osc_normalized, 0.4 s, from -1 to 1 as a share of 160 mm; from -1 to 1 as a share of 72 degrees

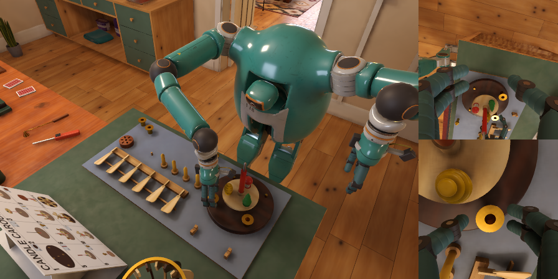R 500 25 69, 5 17 -98, 93 35 10, 49, tips 0 -34 145, 12 32 147, -12 32 146. L 392 365 306, 0 0 -100, 99 17 0, 50, tips 0 34 145, 12 -33 147, -12 -33 147. Base. Camera 946 321 850, -59 -41 -69, -58 81 0

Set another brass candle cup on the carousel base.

[-0.116, -0.333, 0.261, -0.019, 0.000, -0.001, 0.24, 0.000, 0.009, 0.000, 0.000, 0.000, 0.000, 0.000, 0.000, 0.000, 0.000, 0.000, 0.000, 0.000, 0.000, 0.000, 0.20, 0.000, 0.000, 0.000, 0.000, 0.000, 0.000, 0.000, 0.000, 0.000, 0.000, 0.000, 0.000]
